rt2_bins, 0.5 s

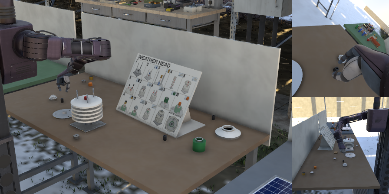R 380 153 82, -9 -2 -100, -31 95 1, 16, tips 13 19 104, 12 59 106, 5 37 62, -9 34 55, -18 33 50. Base. Camera -710 -1500 791, 67 65 -36, 70 -72 -1

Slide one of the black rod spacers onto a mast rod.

0 134 150 110 126 130 120 205 128 128 128 128 128 128 128 128 128 128 128 128 128 128 128 128 128 128
